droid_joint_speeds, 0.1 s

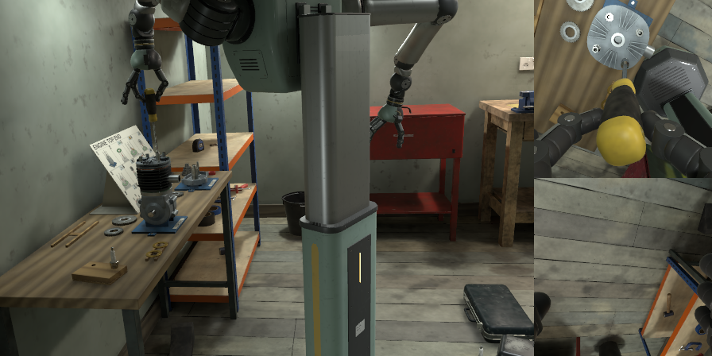R joints 84 137 -120 105 -45 7 6, 94 -634 202, 26 5 -96, 62 76 21, 117, tips 0 -68 145, 23 67 147, 0 67 147, -23 67 147. L joints 130 16 -129 104 -56 31 -131, 516 93 441, 0 1 -100, -58 -82 0, 24, tips 0 21 144, 23 -82 144, 0 -21 146, -23 -77 145. Torso joints 920. Base. Camera -784 1034 596, 64 -72 -27, -76 -65 -5

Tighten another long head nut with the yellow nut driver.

[0.00, 0.00, 0.00, 0.01, 0.00, -0.01, 0.00, 0.07, 0.000, 0.000, 0.000, 0.000, 0.000, 0.000, 0.000, 0.000, 0.000, 0.000, 0.000, 0.000, 0.16, -0.07, -0.23, 0.08, 0.35, 0.04, -1.94, 0.92, 0.000, 0.000, 0.000, 0.000, 0.000, 0.000, 0.000, 0.000, 0.000, 0.000, 0.000, 0.000, 0.000, 0.000, 0.000, 0.00]
